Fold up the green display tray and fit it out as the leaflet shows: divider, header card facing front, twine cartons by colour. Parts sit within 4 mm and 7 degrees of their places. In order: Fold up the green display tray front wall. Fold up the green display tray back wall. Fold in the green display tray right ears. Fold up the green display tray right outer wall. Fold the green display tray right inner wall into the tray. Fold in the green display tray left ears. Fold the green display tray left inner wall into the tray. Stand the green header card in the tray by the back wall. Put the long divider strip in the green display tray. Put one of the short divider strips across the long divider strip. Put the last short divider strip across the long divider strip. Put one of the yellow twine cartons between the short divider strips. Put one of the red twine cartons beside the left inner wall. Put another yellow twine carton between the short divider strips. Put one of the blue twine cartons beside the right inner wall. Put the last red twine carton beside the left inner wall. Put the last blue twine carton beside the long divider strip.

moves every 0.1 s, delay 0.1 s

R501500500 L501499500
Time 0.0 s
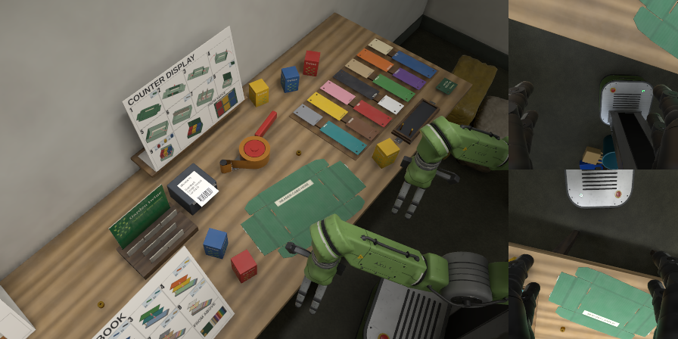C555 R609760411500600500455500410126t518426647i518574647m482574647r482426647e681725418 L540760348500600500544500590126t518574647i518426647m482426647r482574647e613721334

R501506509t500506500i500494500m500494500r500506500
R500517523t500512500i500489500m500489500r500511500
R499524532t500511500i500489500m500489500r500511500
R499526535t500509499i500489499m500489499r500511499e502513499
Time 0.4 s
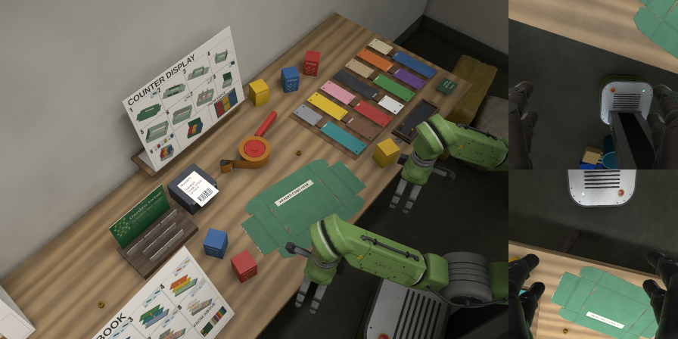C555 R609765417501600500456500410115t518435647i518565647m482565647r482435647e681728418 L540760348500600500544500590126t518574647i518426647m482426647r482574647e613721334

R500519526t500506500i500489500m500489500r500511500
R501509512t500505500i500489500m500489500r500511500
Rt500505500i500488500m500488500r500512500
Rt500507500i500489500m500489500r500511500
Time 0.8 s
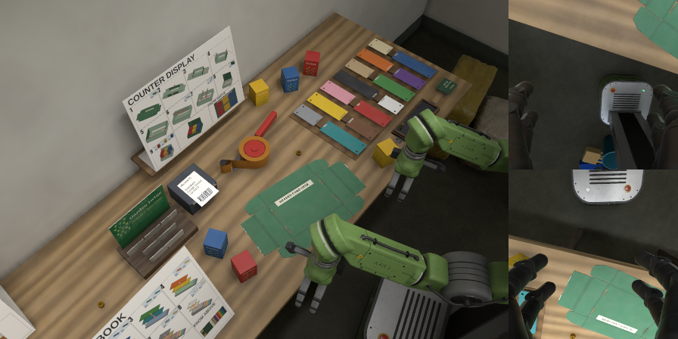C555 R609772426501600499455500410094t518443647i518553647m482553647r482447647e681732418 L540760348500600500544500590126t518574647i518426647m482426647r482574647e613721334

R501499499t500508500i500496500m500496500r500504500
Rt500508500i500496500m500496500r500504500
Rt500509500
R501499500t500503500i500487499m500487499r500513499
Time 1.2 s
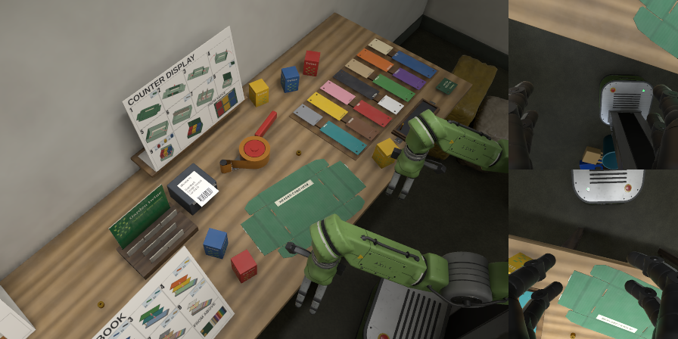C555 R609772426500600500455500410077t518452647i518545647m482545647r482455647e682732418 L540760348500600500544500590126t518574647i518426647m482426647r482574647e613721334

Rt500499500i500498500m500498500r500502500
Rt500499500i500499500m500499500r500501500
Rt500502500i500505500m500505500r500495500
hold
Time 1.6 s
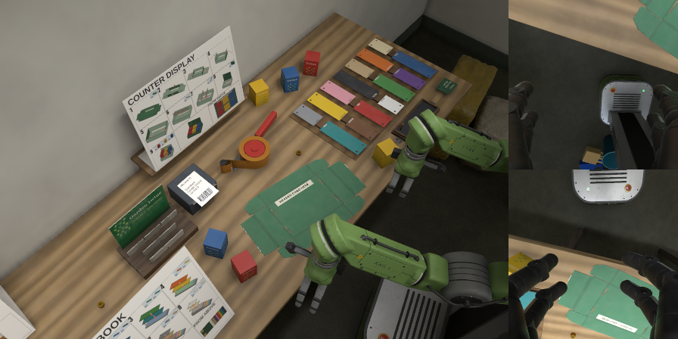C555 R609771426500600500455500410071t518454647i518540647m482540647r482460647e682732418 L540760348500600500544500590126t518574647i518426647m482426647r482574647e613721334

B501501498
Rt500501500 B509505488
B522512471
B536518453
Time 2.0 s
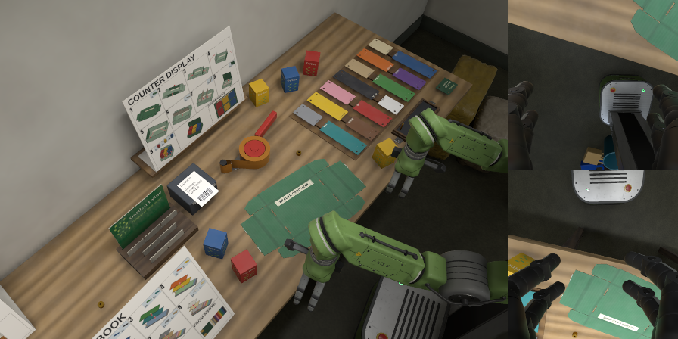C555 R608771428500600500452500412070t518456647i518543646m482543646r482457646e679732417 L537759353499600500548500588126t518574647i518426647m482426647r482574647e607721336

B543522443
R493502501 B545523442
B539520450
B527514465
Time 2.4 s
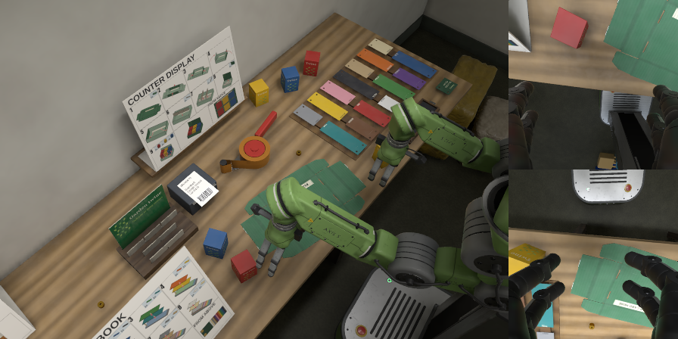C555 R597772437501600500440500420070t518456647i518543646m482543646r482457646e670732416 L516761373500600500560500580126t518574647i518426647m482426647r482574647e588721345

B511506484
hold
hold
hold
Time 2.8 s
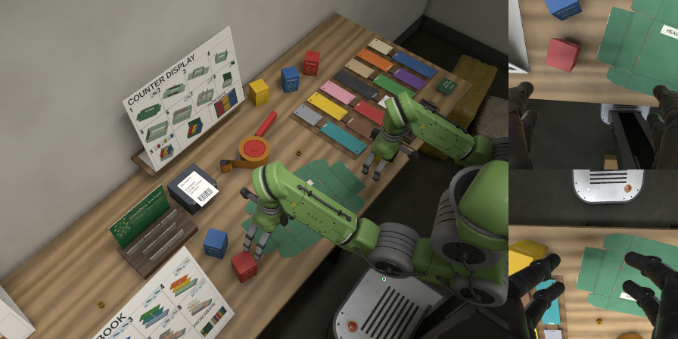C555 R597771440500600500436500423070t518457647i518543646m482543646r482457646e667731416 L513760380500600500563500577126t518574647i518426647m482426647r482574647e580720350

hold
hold
hold
hold
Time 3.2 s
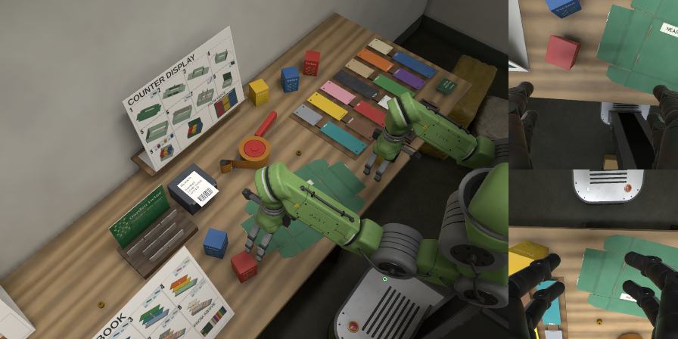C555 R596772440501600500437500423070t518457647i518543646m482543646r482457646e666732416 L512760380500600500563500577126t518574647i518426647m482426647r482574647e580721350

hold
hold
hold
R496506487503487502500 L501505510500513500500
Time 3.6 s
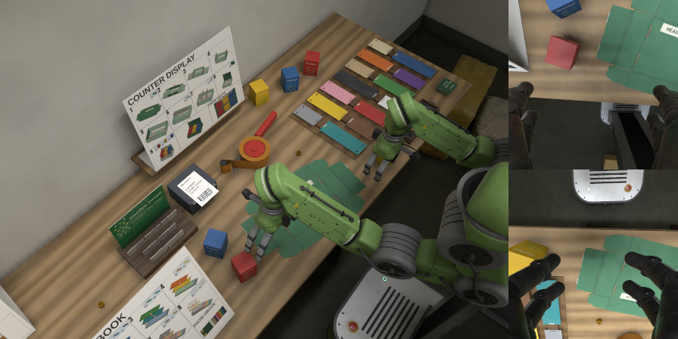C555 R597771440500600500437500423070t518457647i518543646m482543646r482457646e666732416 L513760380500600500563500577126t518574647i518426647m482426647r482574647e580721350

R491512475505475503500 L501510520500527500500
R490514468507470504500 L502511525500533500500
R491514468507469504500 L503510524500534500500
R492514467508469503500 L504510524501533500500e496503508
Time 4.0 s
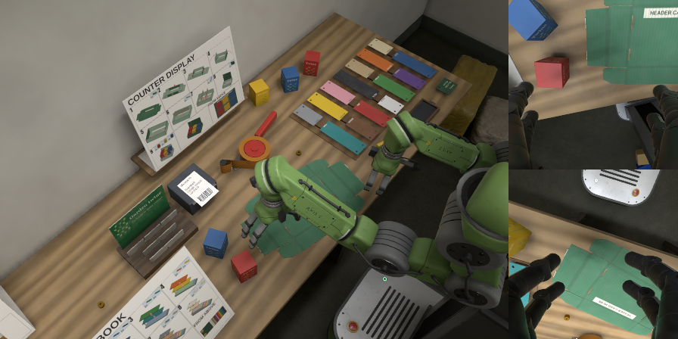C555 R593776430495600507466505406070t518457647i518543646m482543646r482457646e669735416 L513764388500600499587500549126t518574647i518426647m482426647r482574647e578723352

R492514468508470502500 L504510523501533500500
R492516469509470501500 L504510523501533500500
R492519471509470501500 L503511524501533500500
R494525477509470500500 L503511524501533500500
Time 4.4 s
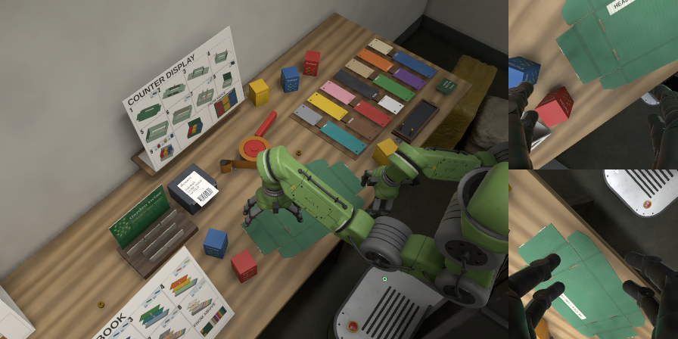C555 R589784416487598518515520403070t518457647i518543646m482543646r482457646e671739419 L514769399500600500600500496126t518574647i518426647m482426647r482574647e575727358

R496530484510470499500 L503510523500533501500
R500533491511470499500 L503510523500533501500
R501532496511472499500 L504510524501533500500
R502521499507483499500e505503503 L504510524501533500500e494511513
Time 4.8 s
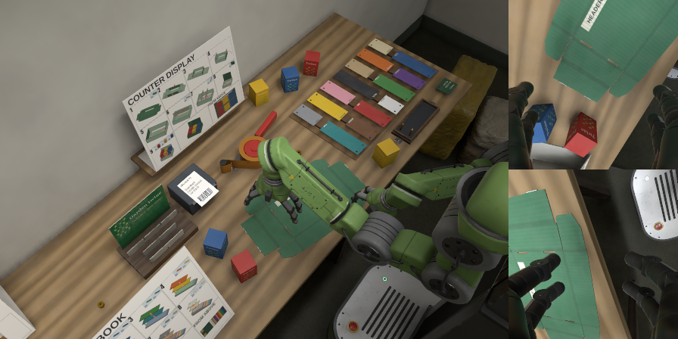C555 R587795412481595525550531419070t518457647i518543646m482543646r482457646e672741420 L515773408500600499589500455126t518574647i518426647m482426647r482574647e574729361

R502508500e503498501 L504510524501533500500e497507508
R501501501500499500500 L503510523501533500500
R500499500 L503510523500533500500
L503511523500533500500
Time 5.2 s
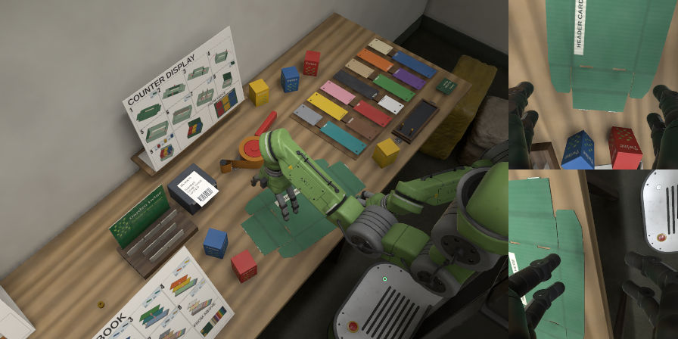C555 R587799412479594527558534426070t518457647i518543646m482543646r482457646e673742421 L516778419501600500558500418126t518574647i518426647m482426647r482574647e572731367

L503510523501533500500
L503510523501533501500
L503510524501533501500
L504510524501533500500
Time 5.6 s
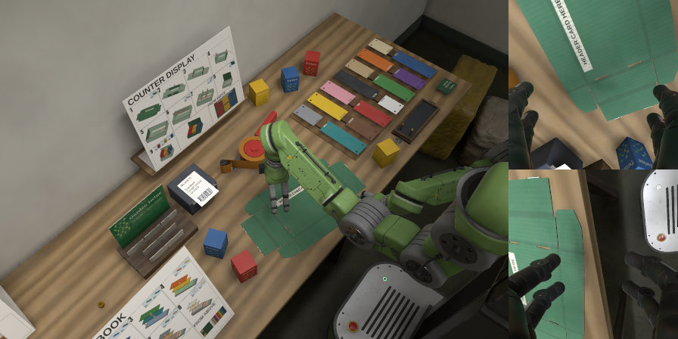C555 R587799412479594527558534426070t518457647i518543646m482543646r482457646e673742421 L517784430500600499507499400126t518574647i518426647m482426647r482574647e569733375

L504511523501533500500
L503514520501533500500
L502517517501533501500
L502520513501533501500
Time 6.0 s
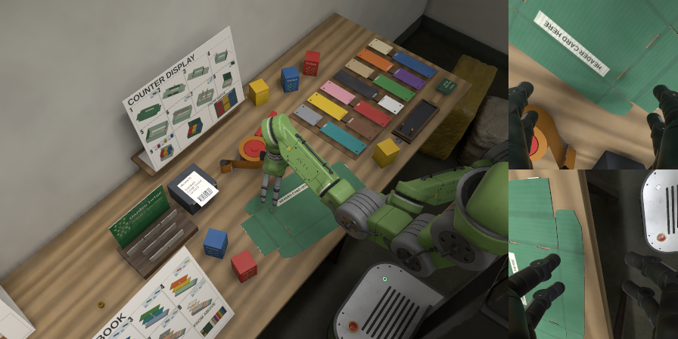C555 R587799412479594527558534426070t518457647i518543646m482543646r482457646e673742421 L518789438501600500465500406126t518574647i518426647m482426647r482574647e567733379

L502523508501533500500
L501525503500533500500
L501524500501531501500
L501515499501519501500
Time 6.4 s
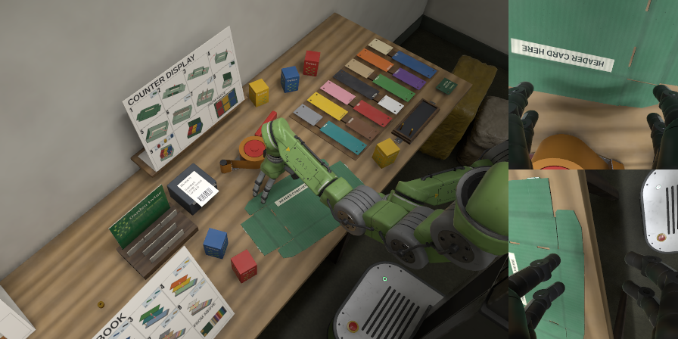C555 R587799412479594527558534426070t518457647i518543646m482543646r482457646e673742421 L518799442501600499425500433126t518574647i518426647m482426647r482574647e566734382

L501505498501507501500e501506499
Le500504500
L501499499500500500500
hold
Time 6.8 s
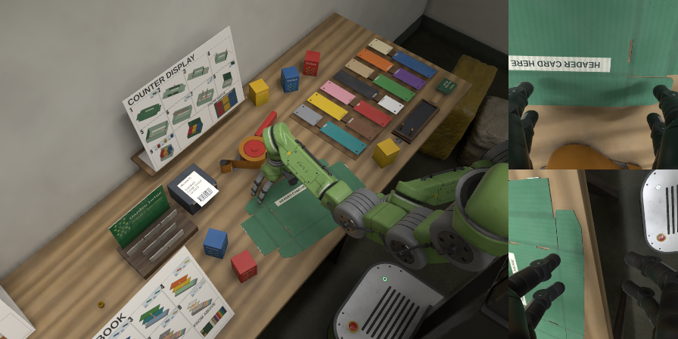C555 R587799412479594527558534426070t518457647i518543646m482543646r482457646e673742421 L518801441500600500418500443126t518574647i518426647m482426647r482574647e567736382

hold
L499517499
L498532499
L499530499
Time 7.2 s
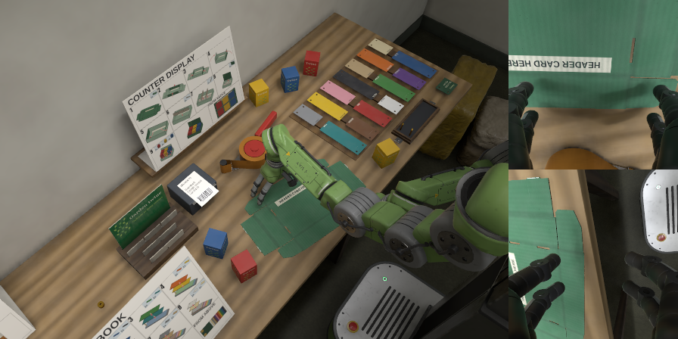C555 R587799412479594527558534426070t518457647i518543646m482543646r482457646e673742421 L518806441501600500418500442126t518574647i518426647m482426647r482574647e567736382

L501517499501499501500
L509508492501498501500
L518508484500496500500
L522508480499495499500
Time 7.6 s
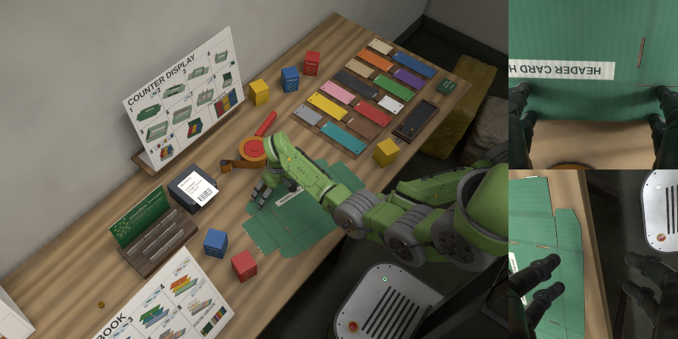C555 R587799412479594527558534426070t518457647i518543646m482543646r482457646e673742421 L519811440499600501419500441126t518575646i518425646m482425646r482575646e567737381

L523508479499495499500r500498501
L523507479499495499500t500497501i500502501
L522507480499496499500m500502501
L516508485i500503501r500497501
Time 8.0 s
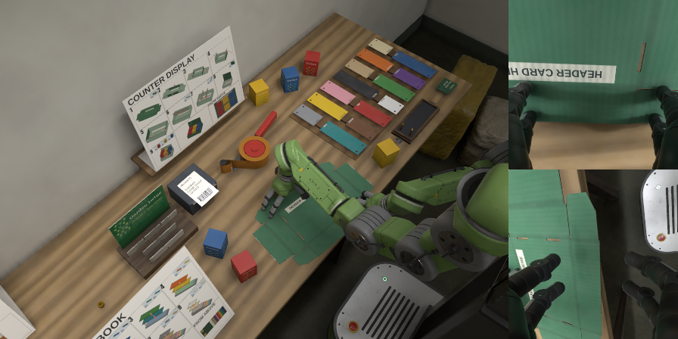C555 R587799412479594527558534426070t518457647i518543646m482543646r482457646e673742421 L528811433499600501424500434126t518576646i518424646m482425646r482575646e576745371

L508508491499499499500t501496501
L504507495t501496502
Li500504502m500503501r500497501
R500503501
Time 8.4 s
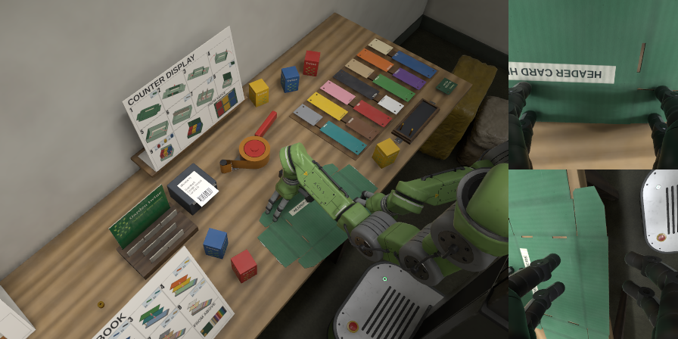C555 R587799412479594527558534426070t518457647i518543646m482543646r482457646e673742421 L529811432499600501425500434126t518575646i518424646m482425646r482575646e577745370

R496521505500498500500 L502502497499501499500t501495502
R493539509500496500500 L501497498i500505502m500504502
R493536510 L498497500t501496502
R494522508 L497499503m500502501r500499501
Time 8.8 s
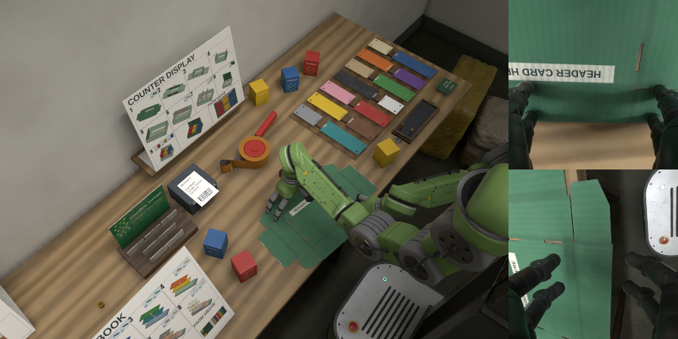C555 R585810414479594526561534428070t518457647i518543646m482543646r482457646e672745420 L529810431500600500424500435126t519572648i518427647m482427647r482573647e577745371

R493508508 L498504503t500501500i500499500m500499500r500501500
R493500509 L500508501t500501499m500498499
R495492507 Lt499501499i500498499
R497486504 Lt499502498r500501499
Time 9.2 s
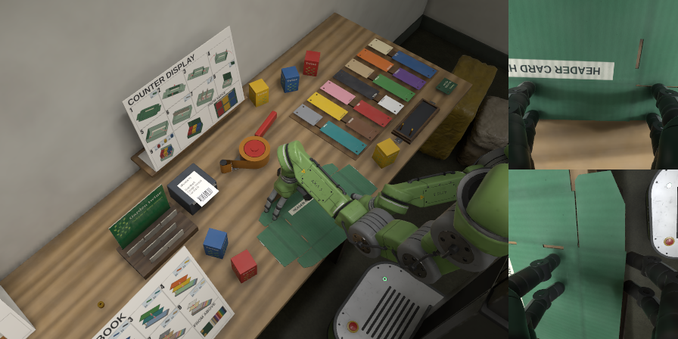C555 R582813418478594526561534428070t518457647i518543646m482543646r482457646e671746419 L528811432500600500424500435126t519572648i518427647m482427647r482573647e576744372

R497477504 Lt499502499i500498499
R495469505
R493463507500500500500 Lm500499499r500501500
R491461510 Lt499501500i500498499
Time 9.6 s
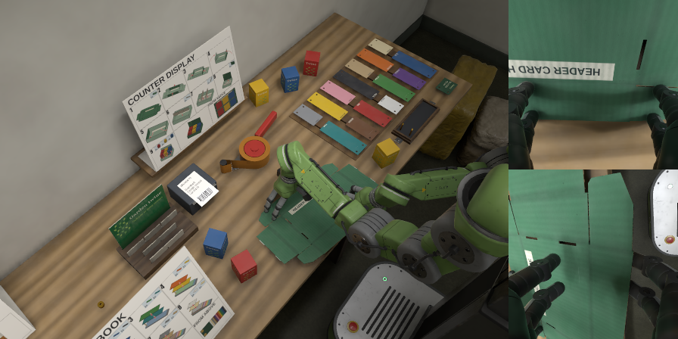C555 R581802420478594526561534428071t518457647i518544646m482544646r482457646e670744419 L528811432500600500424500435126t519574646i518427647m482427647r482574646e576744372

R488461514 Lt499501500m500498499r500501500
R485462517
R483464520i500498500m500498500
R481467522 Li500498500m500499500
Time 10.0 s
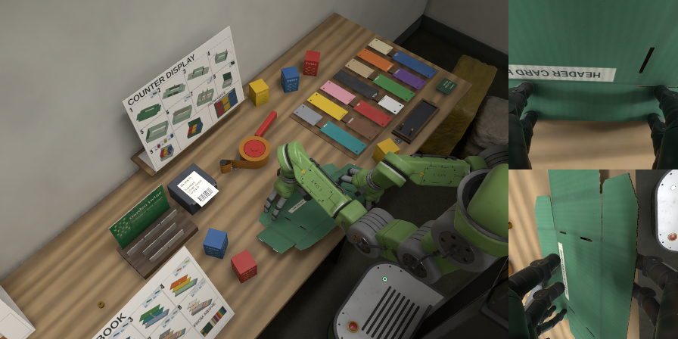C555 R576786426478594525561534428071t518457647i518544646m482544646r482457646e666741418 L528811432500600500424500435126t518574646i518426646m482426646r482574646e576744372

R480471523i500498501
R484478519m500498501
R500497499
R518518478
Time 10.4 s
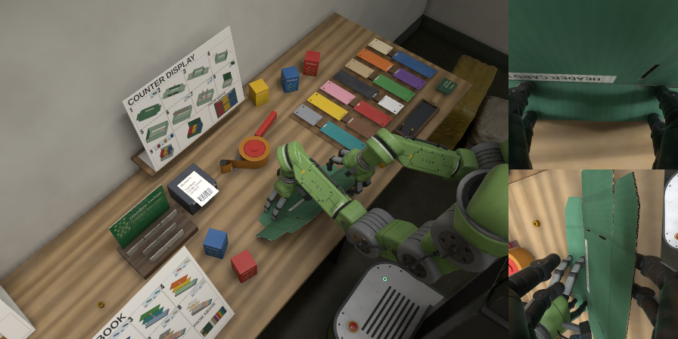C555 R569775434478594525561534428070t518457647i518543647m482543647r482457646e657737417 L528811432500600500424500435126t518574646i518425647m482425646r482574646e576744372

R526535470m500499500
R523543474i500500499m500500499e527509503 Lm500500501
R518548479 L502503499
R514552483 L502498498m500501500
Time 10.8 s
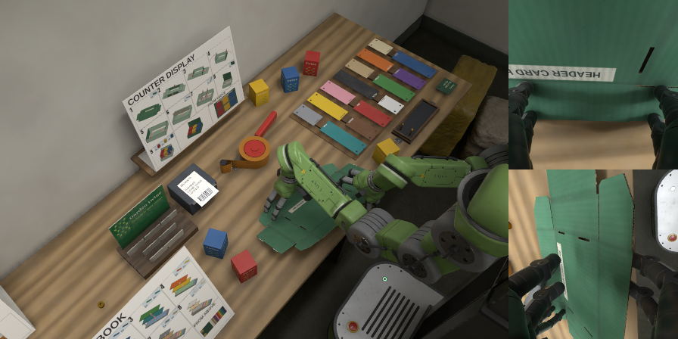C555 R578790423478594526561534428069t518457647i518542647m482542647r482457646e666741418 L528811432500600500424500435126t518575646i518426647m482425647r482574646e576744372

R510554487i500501500m500501500 L504487496m500501500
R508552491 L507476492t501499500i500501500
R506533494 L516480481
R503512497 L527493469
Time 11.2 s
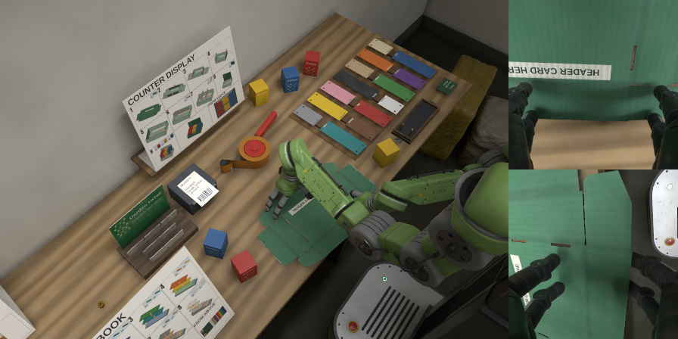C555 R582812418479594526561534428070t518457647i518543647m482543647r482457646e670746419 L530805430500600500424500435126t518574646i518425647m482426647r482575646e577744370

L533507462r500499500
L531516463
L522521474
R500499501 L512519486
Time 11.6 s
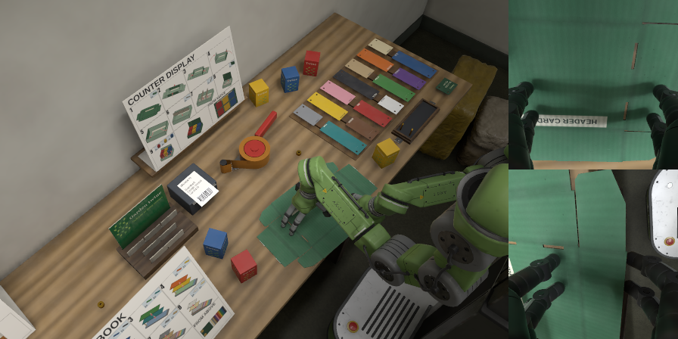C555 R582813418478594526561534428070t518457647i518543647m482543647r482457646e671746419 L542808416499600500424500435126t519574646i518426647m482426647r482573646e588749356

R499492502 L504512495
R498484503
R496479505
R493477508 L502506497t499500501r500500501
